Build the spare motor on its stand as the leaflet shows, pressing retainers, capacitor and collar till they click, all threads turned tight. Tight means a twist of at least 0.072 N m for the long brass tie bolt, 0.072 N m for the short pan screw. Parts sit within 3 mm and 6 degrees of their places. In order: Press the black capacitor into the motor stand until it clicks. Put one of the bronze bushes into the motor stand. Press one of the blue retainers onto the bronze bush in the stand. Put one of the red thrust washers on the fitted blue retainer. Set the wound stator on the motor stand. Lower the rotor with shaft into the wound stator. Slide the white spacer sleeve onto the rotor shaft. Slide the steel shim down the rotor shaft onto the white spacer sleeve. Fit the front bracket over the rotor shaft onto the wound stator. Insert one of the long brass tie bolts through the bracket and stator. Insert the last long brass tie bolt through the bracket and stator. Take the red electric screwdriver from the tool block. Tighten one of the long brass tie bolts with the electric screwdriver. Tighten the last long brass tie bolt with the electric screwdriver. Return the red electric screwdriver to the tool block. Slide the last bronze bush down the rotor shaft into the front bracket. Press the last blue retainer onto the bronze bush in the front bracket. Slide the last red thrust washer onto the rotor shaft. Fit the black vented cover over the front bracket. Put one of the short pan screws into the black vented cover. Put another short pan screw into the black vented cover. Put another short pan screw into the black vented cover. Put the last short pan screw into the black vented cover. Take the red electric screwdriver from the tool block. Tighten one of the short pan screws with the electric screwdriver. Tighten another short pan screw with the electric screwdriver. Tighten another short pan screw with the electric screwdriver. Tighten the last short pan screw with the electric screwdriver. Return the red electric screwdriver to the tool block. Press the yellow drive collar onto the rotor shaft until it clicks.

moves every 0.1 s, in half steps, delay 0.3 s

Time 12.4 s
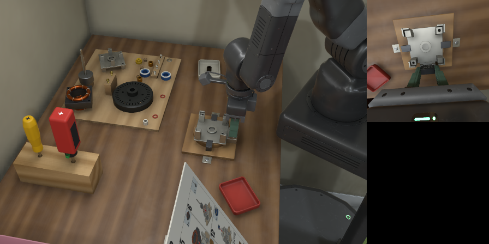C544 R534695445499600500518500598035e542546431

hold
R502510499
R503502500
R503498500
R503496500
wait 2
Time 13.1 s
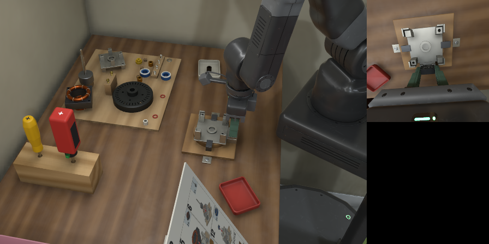C544 R534695445500600500518500598035e543545431

R502496499500500500510
R502496499500500500507
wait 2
R499484506
R494456512
R481450531500500500486
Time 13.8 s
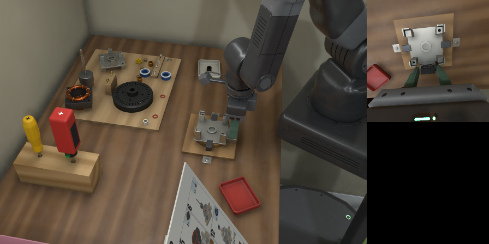C544 R534695445500600500518500598045e543545431

R459468559500502500500
R440490578
R435502584500502500500
R436508585500502500500
R437510587500504500500
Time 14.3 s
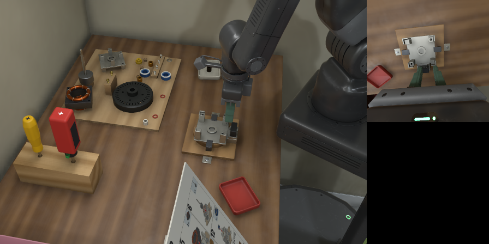C544 R527686454500600500518500598028e549539445

R437510587
R436510585503502500500
R437510584503502500500
R437510584501502502500
R437508584501502502500
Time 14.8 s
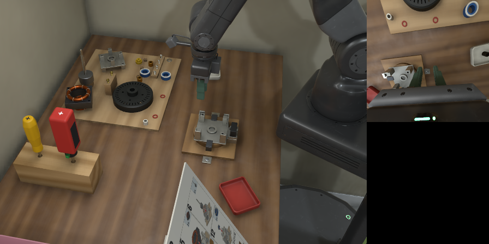C544 R509688478500600499521501598028e539545461

R437508584501504502500
R437508584
R437508584
R439508583502502499500
R439510583502504499500
